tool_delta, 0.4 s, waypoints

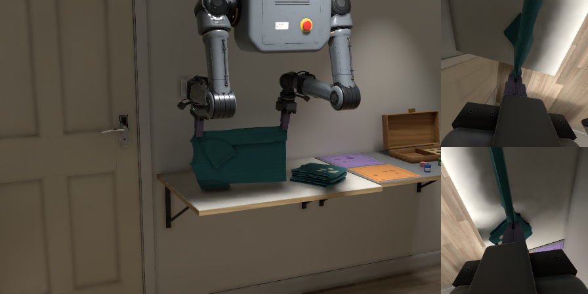R 278 457 2507, -8 98 18, -36 -19 91, 4. L -94 458 2356, -7 98 17, 37 19 -91, 4. Base. Camera 726, 0 21 98, 100 1 0

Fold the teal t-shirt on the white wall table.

R500505463495500500499 L500494463505499500497 B500500500
